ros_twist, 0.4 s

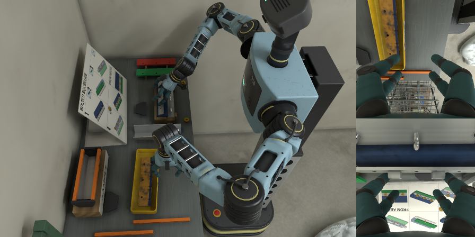R 468 -249 81, 62 0 -79, 0 100 -1, 93, tips 19 -53 131, 19 56 130, -19 42 132, -19 -41 131. L 423 217 175, 0 0 -100, -100 -1 0, 54, tips 19 35 131, 19 -35 131, -19 -35 130, -19 34 131. Base. Camera 412 704 1125, -3 -61 -80, -100 4 1

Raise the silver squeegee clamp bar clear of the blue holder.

right_twist: {linear: {x: 0.000, y: 0.000, z: -0.004}, angular: {x: 0.00, y: 0.00, z: 0.00}}
right_gripper: {position: 0.076}
right_thumb: {thumb_x: 0.000, thumb_y: 0.020, thumb_z: 0.000}
right_index: {index_x: 0.000, index_y: -0.030, index_z: -0.001}
right_middle: {middle_x: 0.000, middle_y: -0.029, middle_z: -0.002}
right_ring: {ring_x: 0.000, ring_y: 0.029, ring_z: -0.002}
left_twist: {linear: {x: 0.000, y: 0.000, z: 0.000}, angular: {x: 0.00, y: 0.00, z: 0.00}}
left_gripper: {position: 0.054}
left_thumb: {thumb_x: 0.000, thumb_y: 0.000, thumb_z: 0.000}
left_index: {index_x: 0.000, index_y: 0.000, index_z: 0.000}
left_middle: {middle_x: 0.000, middle_y: 0.000, middle_z: 0.000}
left_ring: {ring_x: 0.000, ring_y: 0.000, ring_z: 0.000}
cmd_vel: {linear: {x: 0.000, y: 0.000}, angular: {z: 0.000}}
